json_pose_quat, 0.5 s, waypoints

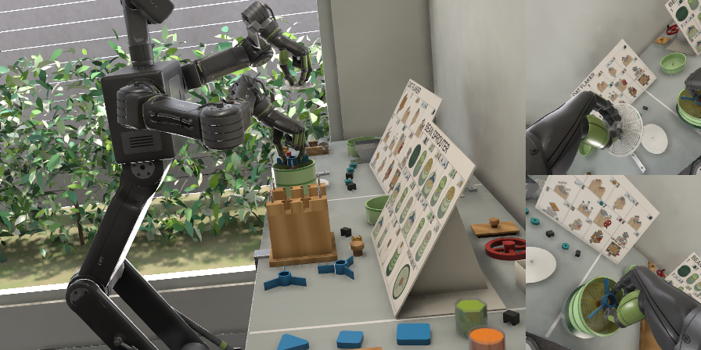R 411 -125 148, -1 0 -100, 100 -2 -1, 13, tips 15 26 124, 15 64 125, 7 45 63, -11 42 56, -22 42 51. L 440 80 323, -1 1 -100, -98 18 1, 11, tips 15 -32 124, 24 -58 125, 6 -58 125, -10 -43 56, -22 -41 51. Base. Camera 487 -1898 583, -9 96 -26, 99 6 -13
{"right": {"position": [0.411, -0.125, 0.148], "rotation": [0.003, -0.713, -0.701, 0.002], "gripper": 0.013, "thumb": [0.015, 0.026, 0.124], "index": [0.015, 0.064, 0.125], "middle": [0.007, 0.045, 0.063], "ring": [-0.011, 0.042, 0.056], "little": [-0.022, 0.042, 0.051]}, "left": {"position": [0.440, 0.080, 0.323], "rotation": [0.002, 0.642, -0.767, -0.005], "gripper": 0.011, "thumb": [0.015, -0.032, 0.124], "index": [0.024, -0.058, 0.125], "middle": [0.006, -0.058, 0.125], "ring": [-0.010, -0.043, 0.056], "little": [-0.022, -0.041, 0.051]}, "base": [0.000, 0.000, 0.000]}

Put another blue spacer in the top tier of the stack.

{"right": {"position": [0.411, -0.126, 0.115], "rotation": [0.002, -0.715, -0.700, 0.001], "gripper": 0.000, "thumb": [0.016, 0.038, 0.122], "index": [0.017, 0.053, 0.122]}, "left": {"position": [0.440, 0.079, 0.323], "rotation": [0.002, 0.642, -0.767, -0.006], "gripper": 0.000, "thumb": [0.017, -0.040, 0.122], "index": [0.023, -0.052, 0.124], "middle": [0.006, -0.054, 0.123], "ring": [-0.010, -0.042, 0.056], "little": [-0.021, -0.041, 0.051]}}
